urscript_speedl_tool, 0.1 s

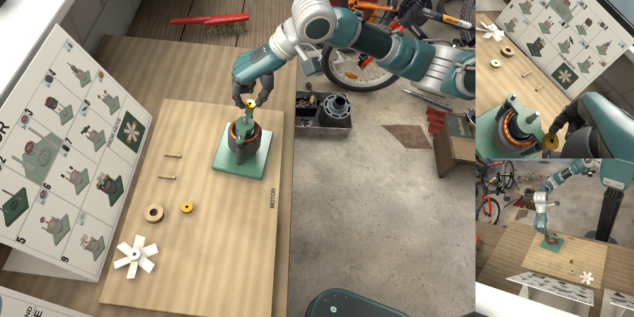R 42 582 543, 0 100 -1, -100 0 -9, 10, tips 13 29 124, 17 64 125, 7 45 69, -10 42 61, -22 41 56. Camera 721, 2 83 56, 100 -3 0

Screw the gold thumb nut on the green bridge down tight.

speedl(in_tool([0.000, 0.000, 0.000, 0.00, 0.00, 0.00]), a=5)
rq_move(229)
set_thumb([-0.009, -0.073, 0.011])
set_index([-0.005, 0.070, 0.012])
set_middle([0.000, 0.000, 0.000])
set_ring([0.000, 0.000, 0.000])
set_little([0.000, 0.000, 0.000])
